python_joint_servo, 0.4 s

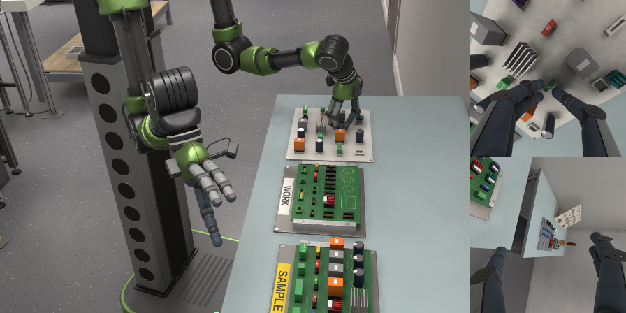R joints 44 6 129 1 -109 -1, 460 -582 257, 67 -62 -41, 30 -28 91, 126, tips 0 -75 146, 12 74 147, -12 74 147. L joints -13 2 104 -27 -91 -119, 491 154 27, -7 -14 -99, 62 77 -16, 12, tips 0 15 145, 12 -14 146, -12 -14 146. Torso joints 693. Base. Camera 775 -1138 787, -37 75 -54, 91 40 -8
right.servo_j([0.768, 0.105, 2.245, 0.010, -1.897, -0.011])
right.gripper.move(0.126)
right.move_thumb(0.000, -0.075, 0.146)
right.move_index(0.012, 0.074, 0.147)
right.move_middle(-0.012, 0.074, 0.147)
left.servo_j([-0.229, 0.042, 1.823, -0.472, -1.584, -2.078])
left.gripper.move(0.012)
left.move_thumb(0.000, 0.015, 0.145)
left.move_index(0.012, -0.014, 0.146)
left.move_middle(-0.012, -0.014, 0.146)
torso.move(0.693)
base.move(0.000, 0.000, 0.000)

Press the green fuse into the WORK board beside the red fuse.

right.servo_j([0.769, 0.105, 2.245, 0.011, -1.897, -0.011])
left.servo_j([-0.230, 0.039, 1.822, -0.473, -1.581, -2.075])
left.gripper.move(0.003)
left.move_thumb(0.000, 0.011, 0.145)
left.move_index(0.012, -0.010, 0.146)
left.move_middle(-0.012, -0.009, 0.146)
